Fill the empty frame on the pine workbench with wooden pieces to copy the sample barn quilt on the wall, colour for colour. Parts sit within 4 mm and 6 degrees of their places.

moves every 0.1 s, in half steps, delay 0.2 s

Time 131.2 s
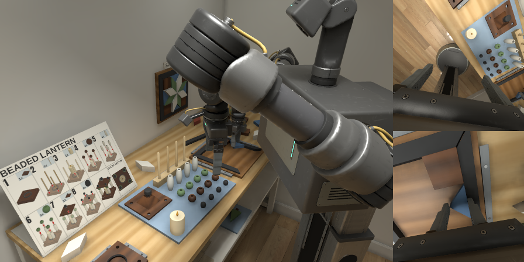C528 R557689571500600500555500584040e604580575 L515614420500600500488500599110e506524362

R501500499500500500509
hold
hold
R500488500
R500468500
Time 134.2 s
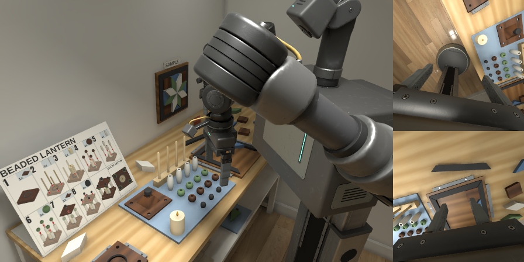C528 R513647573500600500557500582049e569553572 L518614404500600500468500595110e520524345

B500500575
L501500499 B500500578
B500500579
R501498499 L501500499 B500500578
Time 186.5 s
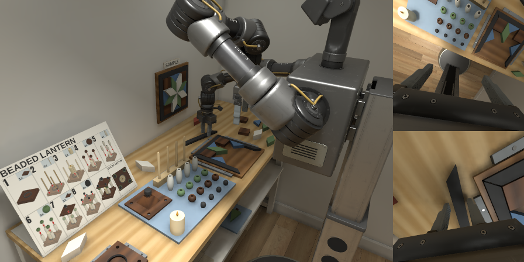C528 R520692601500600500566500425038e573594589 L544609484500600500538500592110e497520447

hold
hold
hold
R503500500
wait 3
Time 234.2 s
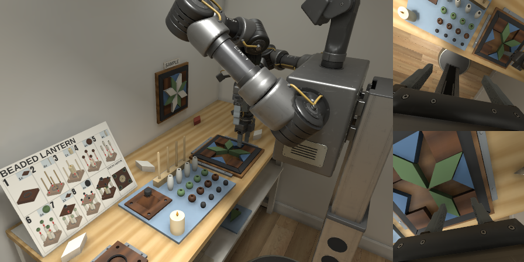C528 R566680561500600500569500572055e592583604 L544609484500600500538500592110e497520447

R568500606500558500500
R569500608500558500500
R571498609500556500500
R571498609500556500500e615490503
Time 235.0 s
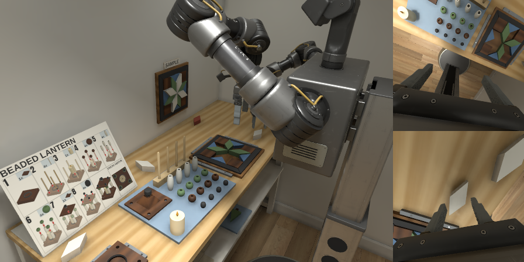C528 R595680605500600499600500498055e644579615 L544609484500600500538500592110e498520447

R569500608500556500500
R571500609500558500500
R569500608501558499500
R567500602501554499500
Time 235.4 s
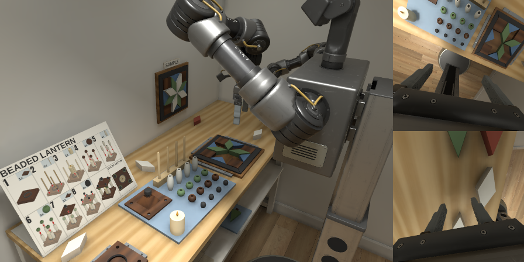C528 R611680630500600499589500454055e660580612 L544609484500600500538500592110e498520447

R560498594503550500500e501496499
R549498580503542500500
R538498562501532499500
R525502539501522499500
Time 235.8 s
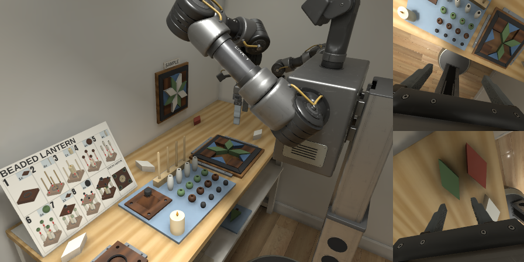C528 R624680650499600500567500426055e661580612 L544609484500600500538500592110e497520447

R515500525501512499500
hold
R503498503500502500500
hold
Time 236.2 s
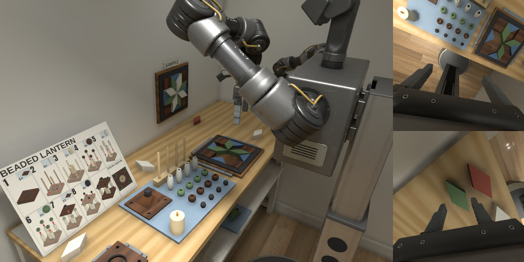C528 R628680656500600500559500419055e659580612 L544609484500600500538500592110e498520447

hold
R499500499
R499510499
R499524499
R499536499
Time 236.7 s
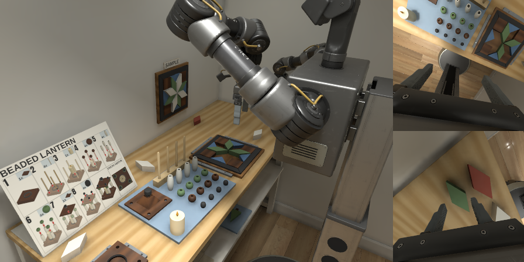C528 R628680656500600500558500419055e659581612 L544609484500600500538500592110e497520447

R501538499
R501530499
R500518500
R500510500
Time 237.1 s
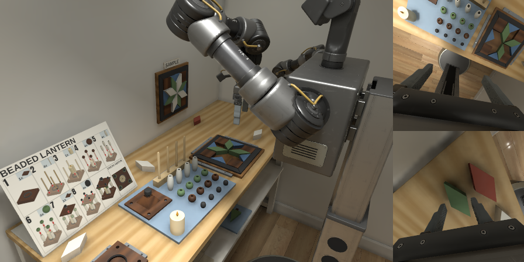C528 R628687656500600500558500419055e656584613 L544609484500600500538500592110e497520447

hold
hold
hold
R500498500500500500460
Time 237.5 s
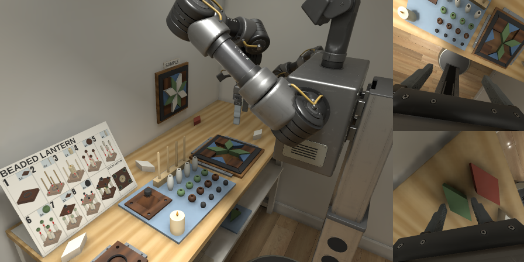C528 R628689656500600500558500419055e655585613 L544609484500600500538500592110e497520447

R500498500500500500460
R500500500500500500460
hold
R499500499500500500460
hold
R500488500
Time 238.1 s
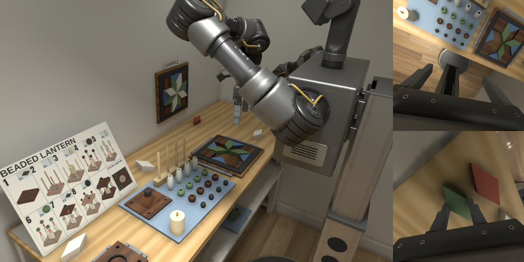C528 R628689656500600500558500419041e655584613 L544609484500600500538500592110e498520447

R501468499
R491448487500498500500
R476436465500496500500
R457446439500494500500
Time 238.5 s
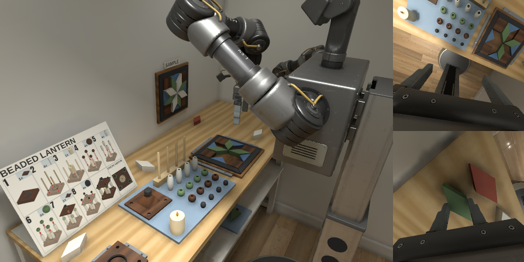C528 R627684655500600500559500419041e658582612 L544609484500600500538500592110e497520447

R440468417500492500500
R429488402499492499500
R425498395499490499500e481492506
R424500396499490501500e468492510
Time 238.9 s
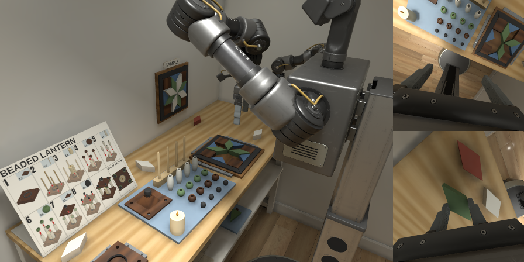C528 R616676640500600501562500422041e662579611 L544609484500600500538500592110e498520447

R424500396499490501500
R426500396497492500500
R427500394499490499500
R425500395500490500500
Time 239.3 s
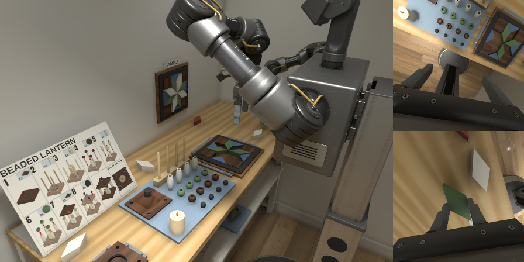C528 R601676618500600501568500426041e654578613 L544609484500600500538500592110e498520447

R425500395499490501500e410500509
R424500396499490501500
R425498398500490500500
R426500396499492499500
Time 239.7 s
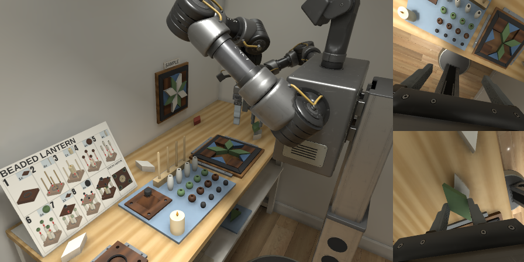C528 R585676597500600501573501431041e636579615 L544609484500600500538500592110e498521447

R426500396497492500500
R425500398499490501500e372502471
R426500396500490500500e369502461
R426500396500490500500e375508452
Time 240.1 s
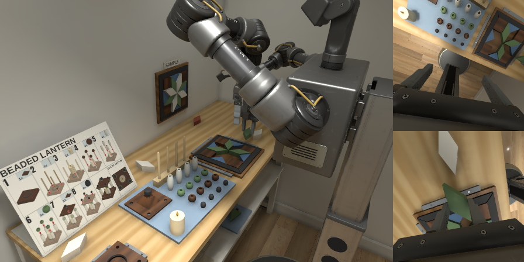C528 R570676576500600500577500436041e610580612 L544609484500600500538500592110e498520447

R426500396500490500500e381512444
R428500398500490500500e385506437
R433500404500492500500e394500432
R440500417499492501500e411488433
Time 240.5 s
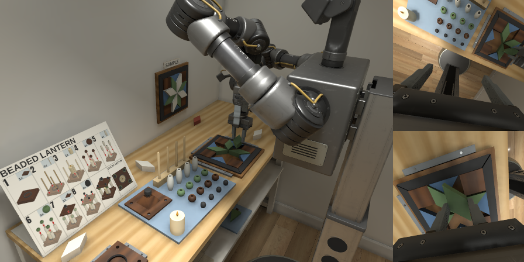C528 R555676555500600500581500442041e585582600 L544609484500600500538500592110e497520447

R453506434e432486443
R468510456499496501500e456500459
R483516475e477510478
R491510490e489508488
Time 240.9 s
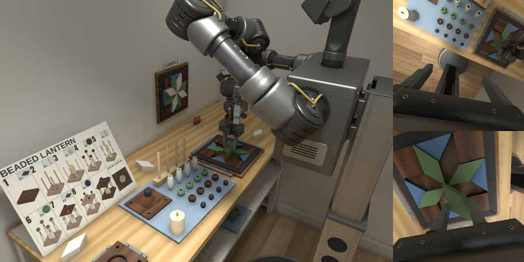C528 R544678541500600500584500445041e570581588 L544609484500600500538500592110e497520448

Re497504497
hold
hold
hold
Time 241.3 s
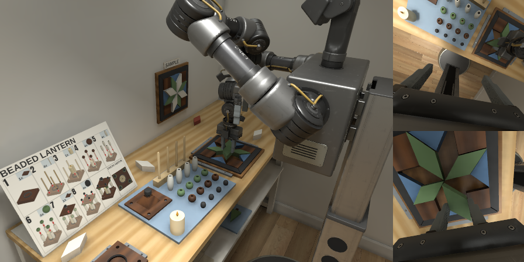C528 R543679539500600500584500445041e568582587 L544609484500600500538500592110e497520447

R500506500
R500512500
R500524500
R500532500
R500532500
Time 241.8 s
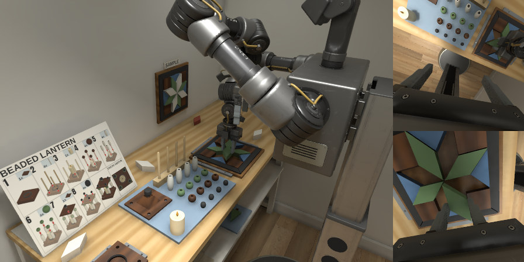C528 R543681539500600500584500446041e568584587 L544609484500600500538500592110e497520447

R500528500
R500520500
R500510500
R500502500
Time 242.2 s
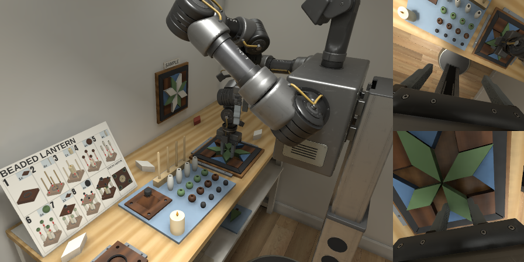C528 R543687539500600500584500445041e568588586 L544609484500600500538500592110e497520447

hold
hold
R500502500501500499515
hold
hold
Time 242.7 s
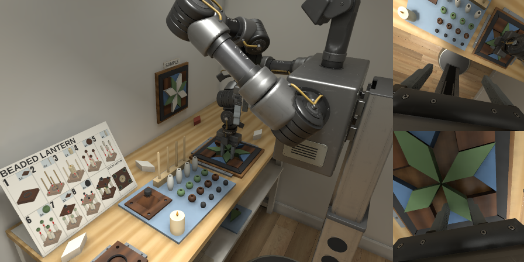C528 R543688539500600500584500445041e568589586 L544609484500600500538500592110e497520447

hold
hold
hold
R501488501
R503468503
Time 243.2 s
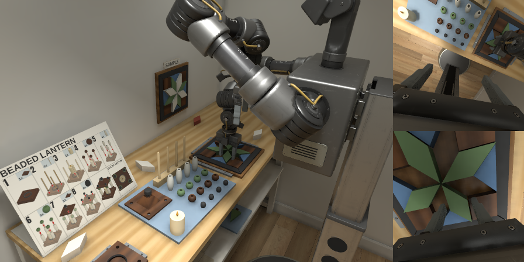C528 R543688539500600500584500445056e568589586 L544609484500600500538500592110e497520447

R513456518500498500500
R535458541500494500500
R554470567500490500500
R567484588500488500500
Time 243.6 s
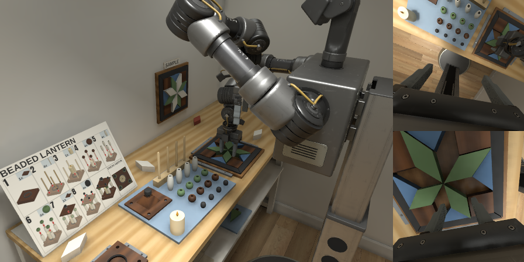C528 R545682542500600500584500446056e572583590 L544609484500600500538500592110e497520447

R574496595500486500500e602486572
R577500595500486500500e609488565
R575498594500486500500e616488559
R577498595500488500500e625488553
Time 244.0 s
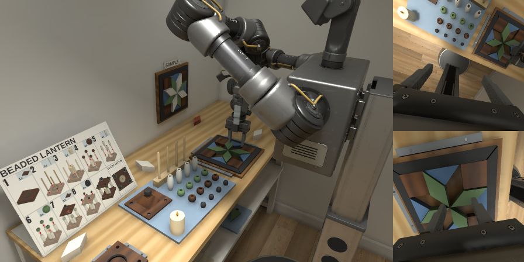C528 R559679560500600500589500454056e592580605 L544609484500600500538500592110e497520447

R574500595500488500500e623488542
R575502597500488500500
R574500595500486500500
R570500588500488500500
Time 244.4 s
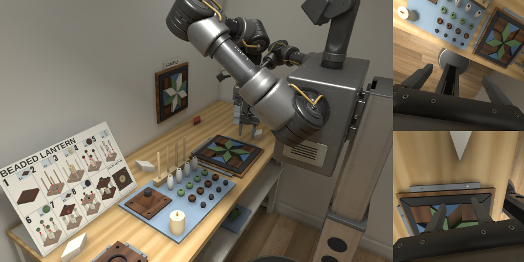C528 R574679579500600500593500463056e618578614 L544609484500600500538500592110e498520447

R559500576501490499500
R548500561501492499500
R536500545500492500500
R523500528e527494500
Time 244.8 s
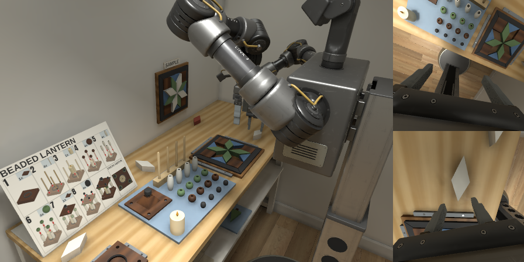C528 R588679597500600500596500470056e638577615 L544609484500600500538500592110e498520447

R512498516
R503498506
R500500500501500499500
hold
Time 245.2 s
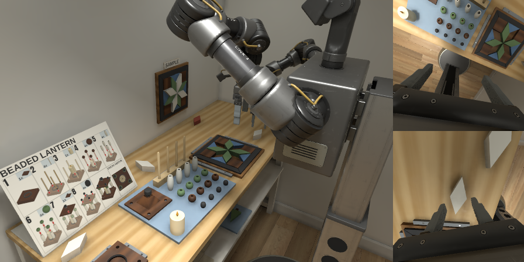C528 R593679602499600500596500473056e643576615 L544609484500600500538500592110e498520447

hold
R501516501
R501534501e497524500
R500540500e500532500
